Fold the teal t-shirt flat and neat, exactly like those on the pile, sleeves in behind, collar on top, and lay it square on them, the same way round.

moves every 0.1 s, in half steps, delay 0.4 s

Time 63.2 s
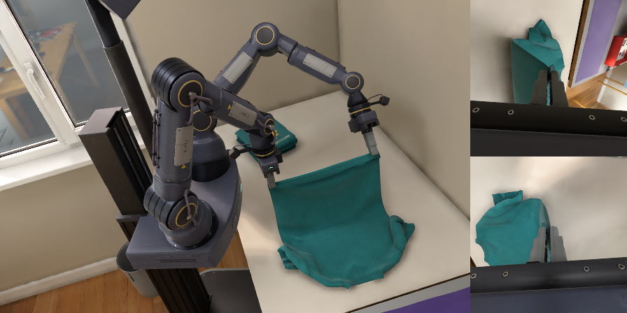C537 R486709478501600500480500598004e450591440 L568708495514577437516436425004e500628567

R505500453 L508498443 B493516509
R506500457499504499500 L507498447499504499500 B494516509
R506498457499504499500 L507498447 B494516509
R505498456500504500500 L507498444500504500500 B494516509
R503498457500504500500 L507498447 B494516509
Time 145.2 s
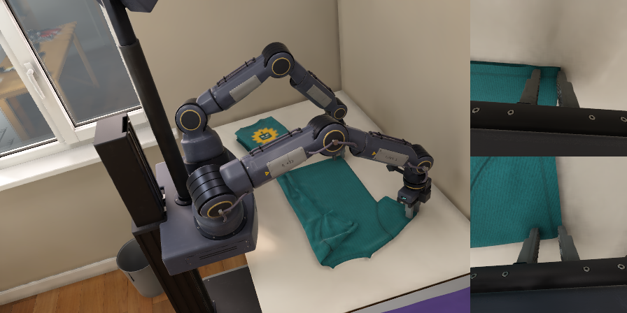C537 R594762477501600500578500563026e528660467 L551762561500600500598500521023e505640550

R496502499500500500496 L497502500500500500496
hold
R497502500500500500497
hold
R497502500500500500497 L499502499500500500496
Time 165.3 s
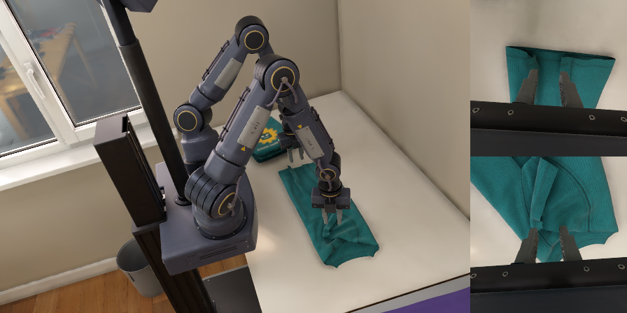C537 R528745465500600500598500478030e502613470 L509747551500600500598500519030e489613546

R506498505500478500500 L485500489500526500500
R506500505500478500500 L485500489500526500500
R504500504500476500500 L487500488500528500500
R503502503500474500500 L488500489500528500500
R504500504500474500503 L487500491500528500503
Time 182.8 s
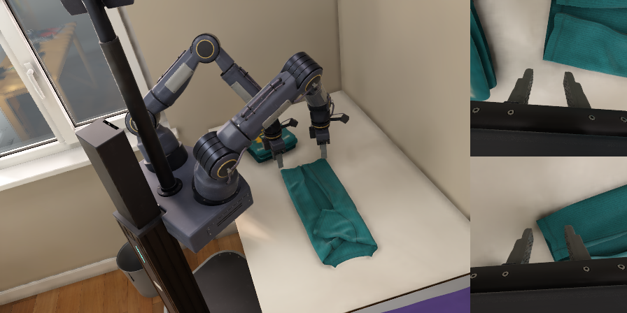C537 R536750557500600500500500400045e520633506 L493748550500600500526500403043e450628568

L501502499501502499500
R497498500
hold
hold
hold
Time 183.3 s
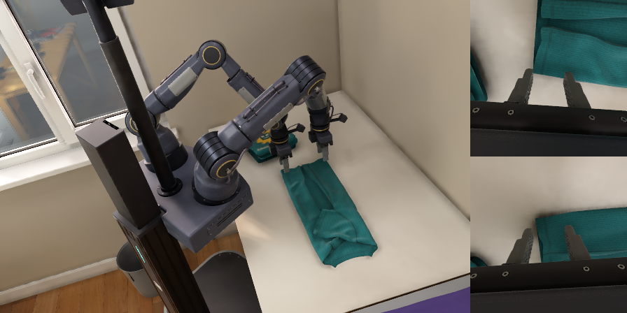C537 R536752557500600500523500403045e522635506 L497752548500600500522500403043e453632567

R496498502
L497498503
hold
L496498502
hold
hold
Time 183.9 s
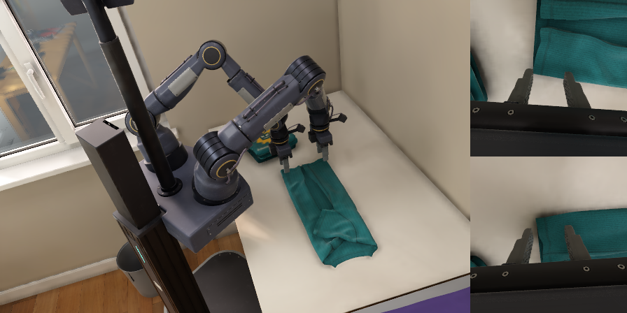C537 R535752557500600500522500403045e522635506 L497752548500600501522501402043e453632567

R496504496 L499504499
R494510492500502500500 L498510496500502500500
R494516489 L498516496
R494516489500502500500 L498518496500502500500
R494516492500504500500 L498518496500502500500
R495518493 L498518496
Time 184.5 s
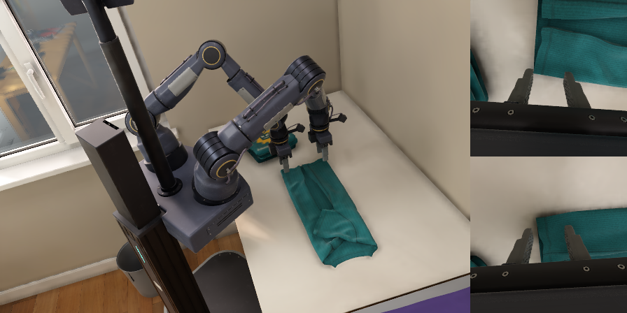C537 R535753557500600500522500403045e522636506 L497753548500600501522501402043e453633567

R498518496 L499518499499502499500
R499518499 L497518500
R497516500 L497516500
R497514500 L497514500
L497508500
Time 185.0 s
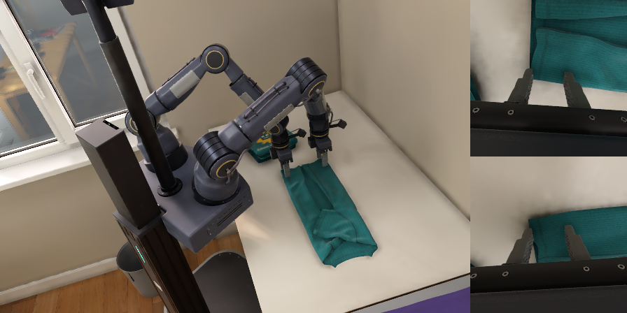C537 R534758554499600500520500402045e523638507 L497758547500600500520501402043e455636566

L497504500
hold
hold
R497502500499502499495 L497502500500500500497
hold
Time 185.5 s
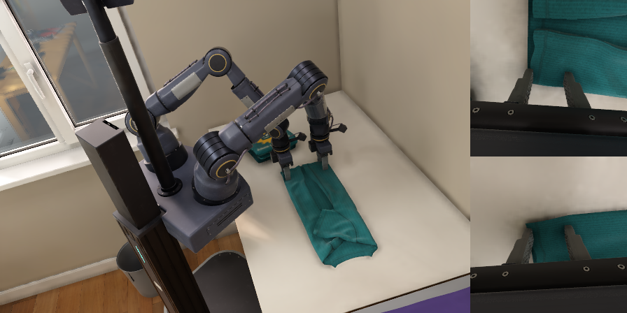C537 R534761554500600500520500402045e523640508 L497761547500600500520500402043e456638566

R497502500500500500500
hold
hold
hold
hold
hold
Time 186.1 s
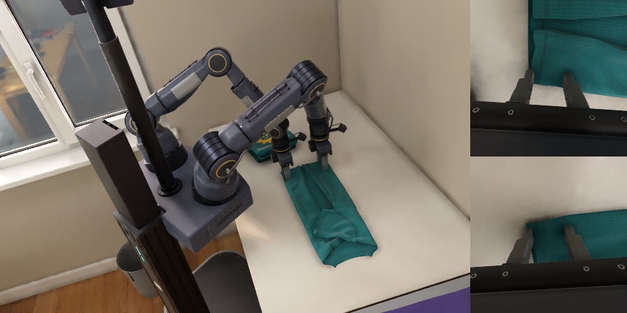C537 R534761554500600500519500402045e523640508 L498761547500600500520500402040e456638566

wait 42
R497502497500500500495 L497504500500500500495
hold
hold
R499502499499500499500
hold
L496502499500500500497
hold
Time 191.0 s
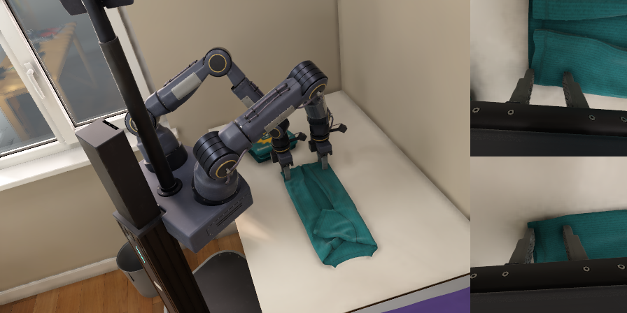C537 R534761554499600500519500402040e523640508 L498761547500600500520500402040e456638566

hold
R497502500500500500495 L497502500500500500497
hold
hold
R497502497500500500494 L497502500500500500495
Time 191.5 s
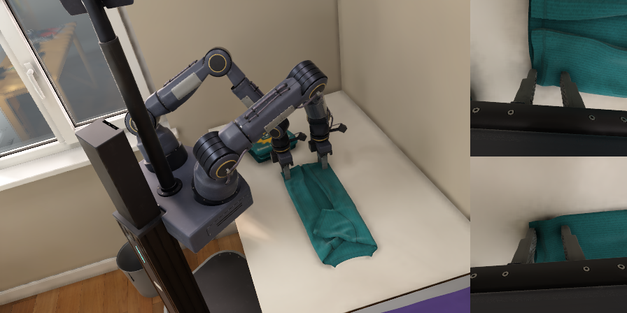C537 R534761554500600500519500402035e523640508 L498761547500600500520500402033e456638566

hold
L496502499500502500497
R497502500499500499495 L496502499500502500494
L496502499500500500500
hold
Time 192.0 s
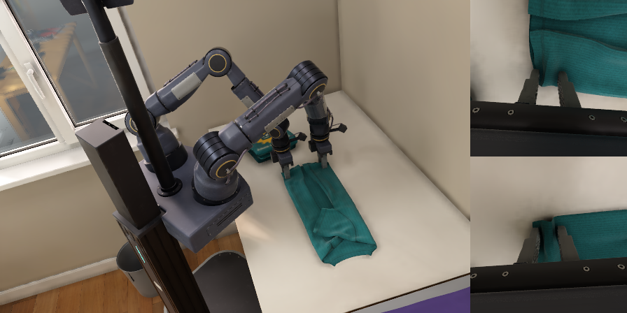C537 R534761554500600500519500402025e523640508 L498761547500600500520500402026e456638566

hold
R497502500500500500495 L497504500500500500495
hold
R497502497
R497502497500500500494 L497502500500500500494
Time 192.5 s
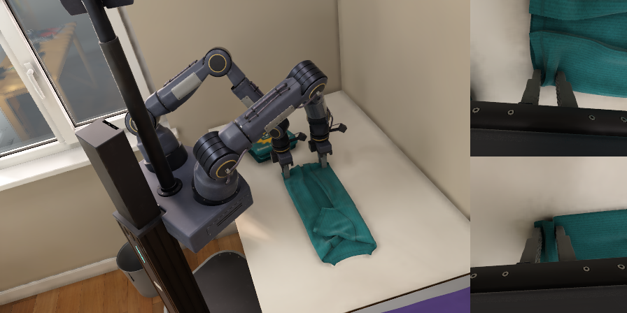C537 R534761554500600500519500402020e523640508 L498761547500600500519500402020e456638566

hold
hold
R497502500500500500497 L496502499500500500497
R497502500500500500497 L496502499500500500497
L497502500500500500497
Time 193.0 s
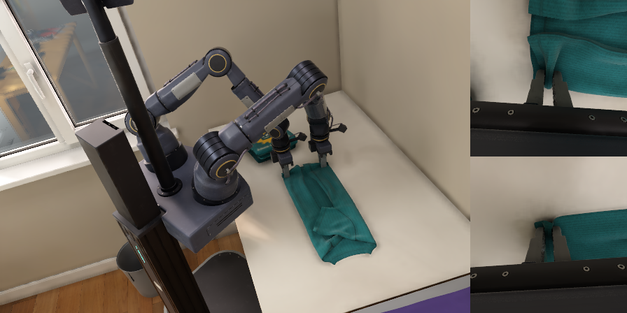C537 R534761554500600500519500402011e523640508 L498761547500600500519500402011e456638566

hold
hold
hold
hold
hold
hold
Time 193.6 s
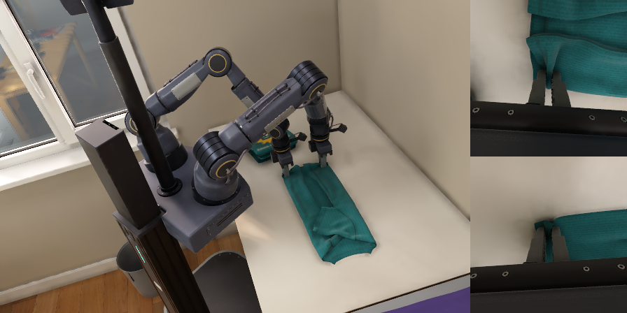C537 R534761554500600500519500402009e523640508 L498761547500600501520500402008e456638566

L496502499500500500490
hold
hold
hold
hold
hold
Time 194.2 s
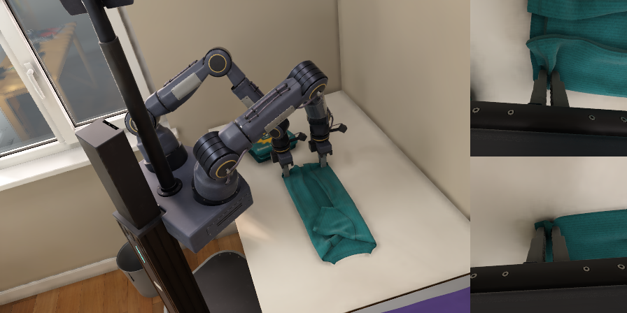C537 R534761554500600500519500402009e523640508 L498761547500600501520501402005e456638565

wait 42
R495488503 L495490503
R495476506499498499500 L493478505
R493466510 L495466506500498500500
R492462512501498499500 L495462506
R492460512 L492460506500498500500
R493460510500498500500 L493462507500498500500
R495462509 L496464507
R495468509500498500500 L495470506499498501500
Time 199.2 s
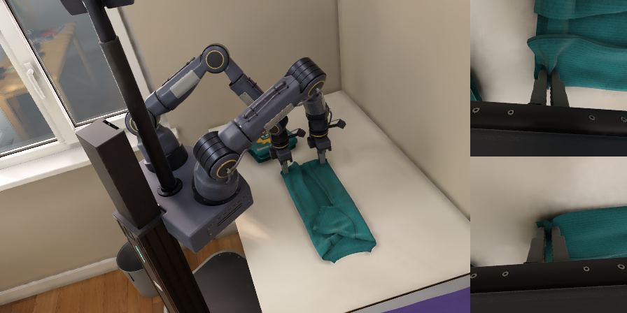C537 R534756556500600500521500402008e522636507 L497755549500600501520501402005e454634567

R495480506500498500500 L496480504
hold
hold
hold
hold
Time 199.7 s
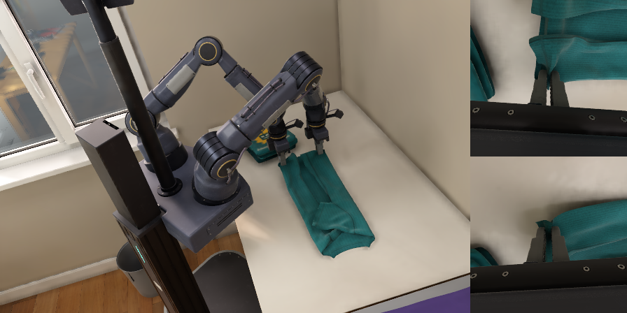C537 R533747558500600500522500402008e520631506 L496747550500600500522500402005e450628569

hold
R495488506500498500500 L492488503501498499500
R489476512500496500500 L489476506501496499500
R485470516 L486470509500496500500
R485470516500496500500 L485472511499496501500
R485470519500494500500 L486472512500494500500
R485470519 L485470514
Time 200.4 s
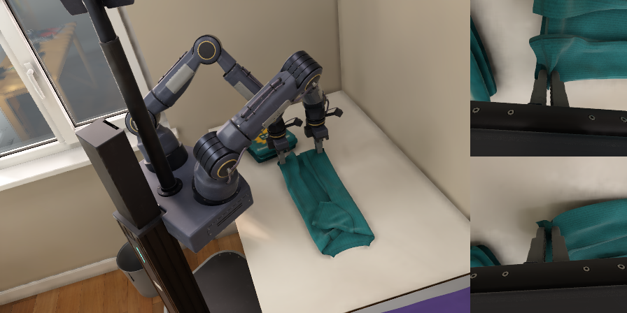C537 R532745560500600500523500403008e519630506 L495745551500600500523500403005e448626569

R484470518500496500500 L484470512500496500500
R483468519500494500500 L482468514500494500500
R481468521500494500500 L482470514500494500500
R483470522500496500500 L482470517500496500500
R481470524500496500500 L482470517500496500500
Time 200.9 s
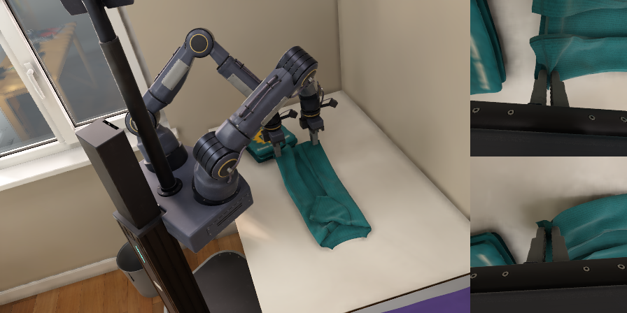C537 R529738564500600500527500404008e517627506 L492737554500600500527500404005e443620571

R481470524500494500500 L481470515500494500500
R479468524500494500500 L480470517500494500500
R477470525500496500500 L480470519500494500500
R476468527500496500500 L478468521501494501500
R476468527501494499500 L477468520
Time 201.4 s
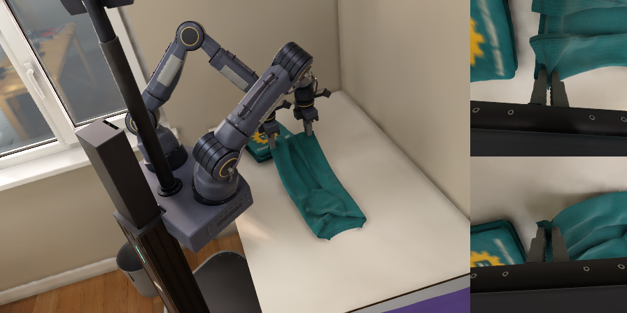C537 R524730570500600500532500405008e514624508 L488730558500600500532500405005e437613574

R474466525 L477468520500496500500
R473466527500496500500 L477468520500494500500e467482522
R475468528500494500500 L477468522499494501500e467484522
R473472530500494500500 L477470522499494501500e468484514
R475476528500496500500 L477476522500494500500e471486511
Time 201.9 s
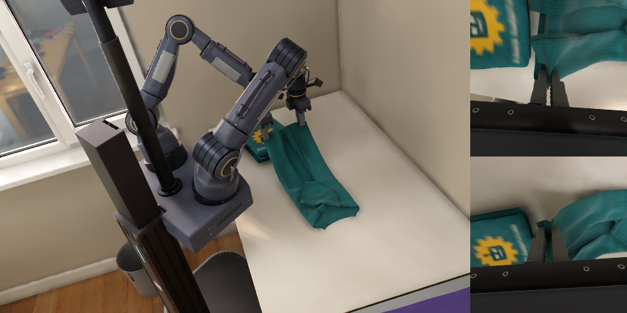C537 R518722577500600500536500407008e510621511 L483722563500600501536500407005e429607576

R475478528500496500500 L477480522
R476484530500496500500 L479484524500496500500
R476490530500496500500 L479490524500494500500
R479496529500496500500 L480496525
R479500529 L480500525
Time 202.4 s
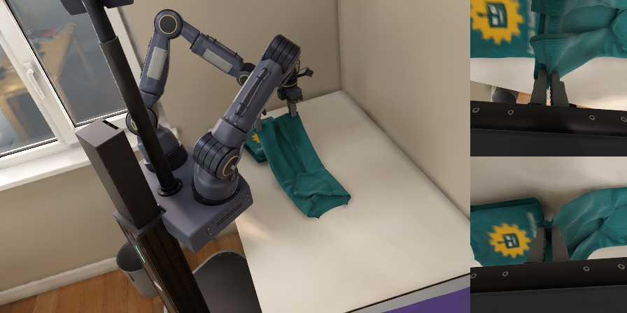C537 R512715585500600500540500408008e507620515 L477715569500600500540500408005e420603580

R482506529 L482504526
R482508529 L482508526500498500500
R482512529500498500500 L482512529
R483514528 L483514528
R483518528 L483518528
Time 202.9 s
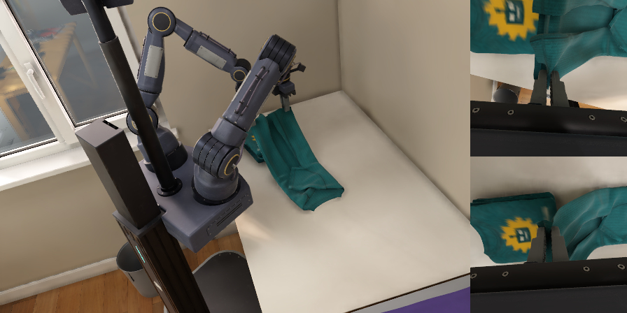C537 R507714593500600500542500409008e505623522 L472714576500600500542500409005e415602583

R484518526501500499500 L484520526
R484520526 L484522526500498500500
R486524528 L486524528
R487526526 L487524526
R488524522 L488524522
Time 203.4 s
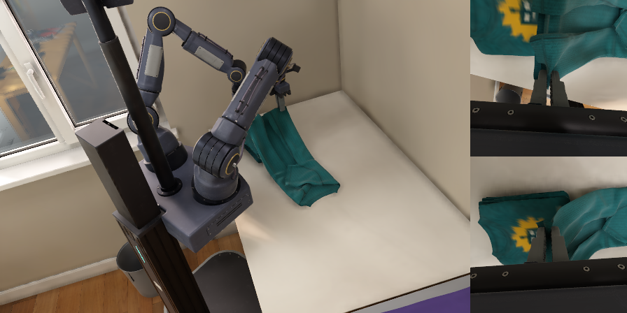C537 R503719601500600500543500410008e502628529 L468719584500600500543500410005e414603587

R492514512 L492514512
hold
L499498499
R499496499500498500500
R500498500
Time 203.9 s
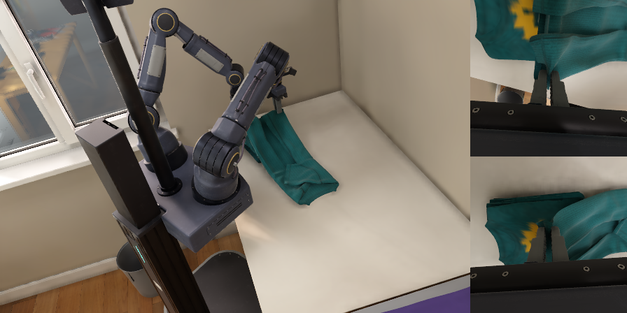C537 R500725607500600500543500410008e500633535 L465725590500600500544500410005e415606591

hold
hold
hold
R498498496 L500500497
R501498496 L501500496
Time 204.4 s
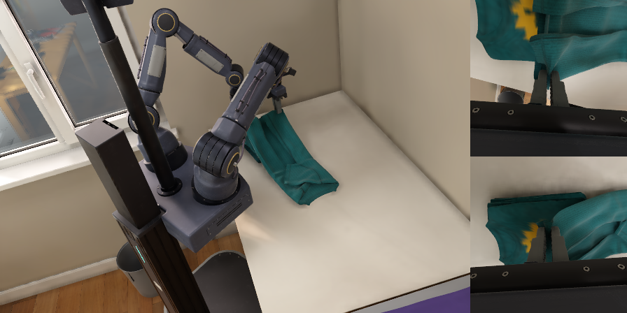C537 R500725607500600500544500410008e500634536 L465725590500600500544500410005e415606591

hold
R500498497
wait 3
R495504506 L495504506
R491512513 L491512513
R490518518 L487518518
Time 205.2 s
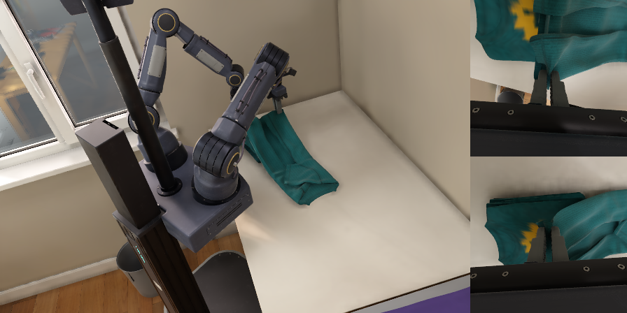C537 R500725607500600500544500410008e500633535 L466725590500600500544500410005e415606591

R490518518 L488518516
R488518519 L488518519
R488518519 L488520519
R488520519 L488520519
R488522519 L488520519
R487522521 L487522521
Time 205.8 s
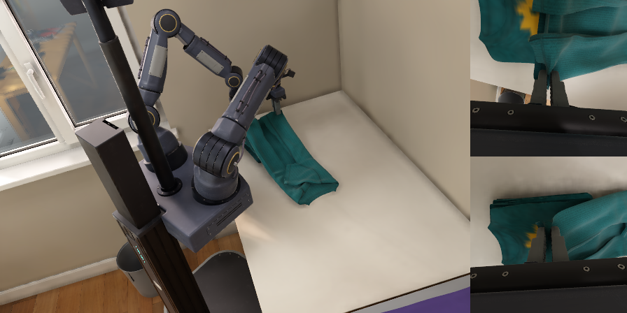C537 R498729611500600500544500410008e498638540 L463729594500600500544500410005e416608593

R487522521 L488522522
R487522521 L488522522
R488522522 L488522522
R488522522 L487522521
R488522522 L487522521
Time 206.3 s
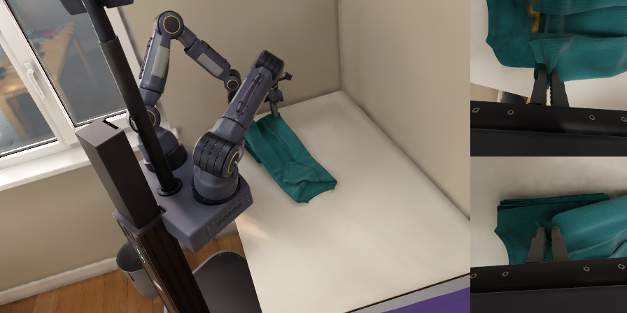C537 R495735616500600499544499410008e495645545 L460735600500600500544500410005e417611597

R488520522 L488522522
R487520521 L488522522
R488520516 L490520518
R492522512 L492520512
R497524506 L495522506
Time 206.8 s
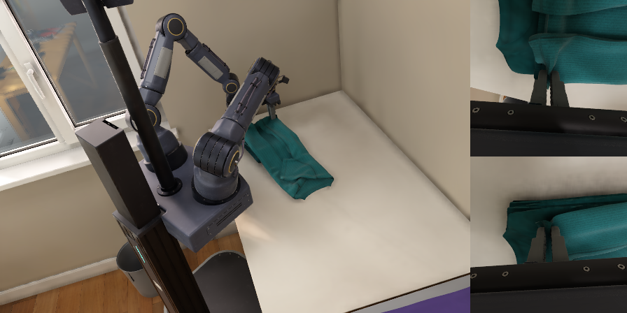C537 R492741623500600499544499410008e491653551 L457741606500600500544500410005e417615602

R499524501 L497522503
R499516499 L499516501
hold
R503516497500500500500
hold
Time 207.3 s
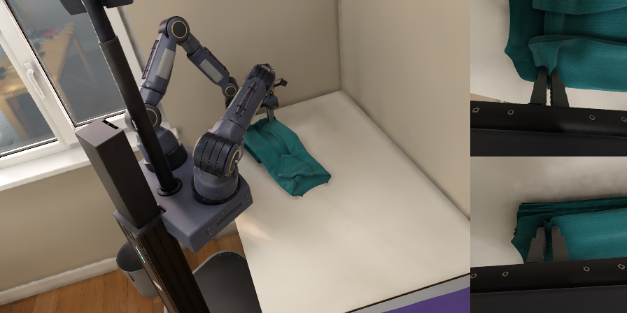C537 R490746627500600500544500410008e487659554 L455746610500600500544500410005e419618604

hold
hold
R507514495
hold
L508516491499500499500
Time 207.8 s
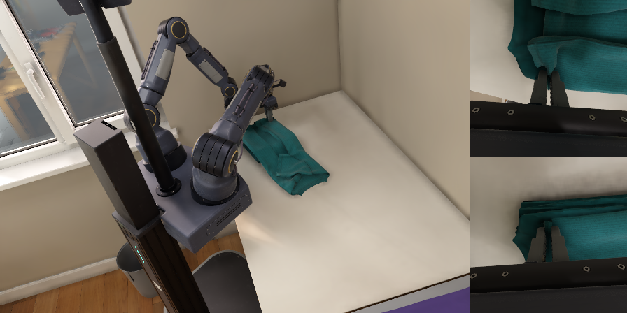C537 R489746627499600500544501410008e487659554 L454746610499600500544501410005e419619604

hold
hold
L510518492
hold
hold
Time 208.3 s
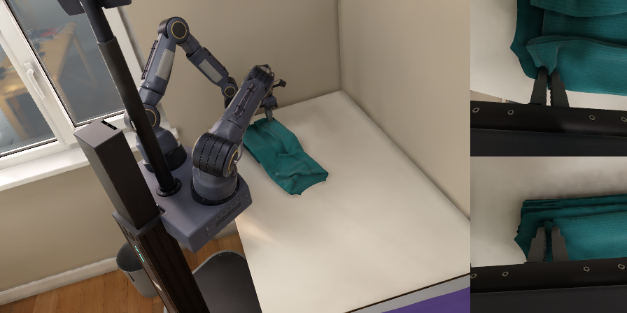C537 R489746627499600500544501410008e487659554 L454746611499600501544502410005e419618604

hold
hold
hold
hold
hold
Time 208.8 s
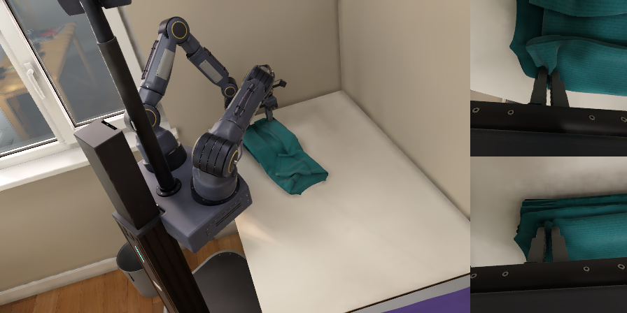C537 R489746627499600500544501410007e487659554 L454746610499600501544502410005e419618604

hold
hold
hold
hold
hold
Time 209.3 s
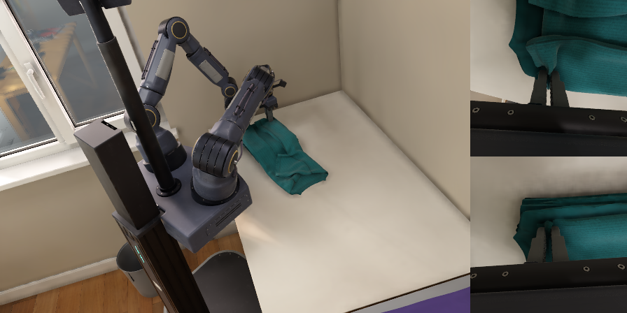C537 R489746627499600500544500410008e487659554 L454746610499600501544502410005e419618604

hold
hold
hold
hold
hold
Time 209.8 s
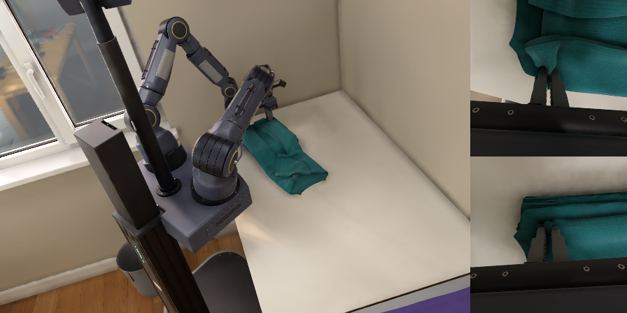C537 R489746627499600500544500410007e487659554 L454746610499600501544501410005e419618604

hold
hold
hold
hold
hold
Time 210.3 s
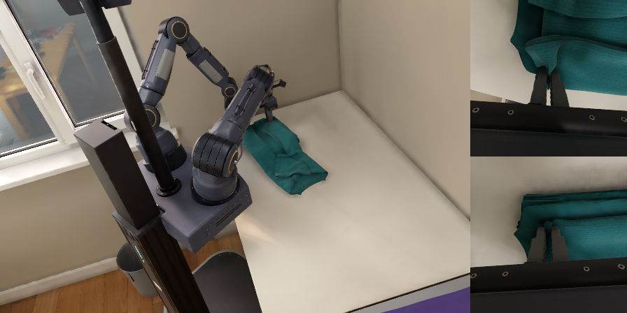C537 R489746627499600500544500410007e487659554 L454746610499600501544501410005e419618604

hold
R507514495
hold
hold
hold
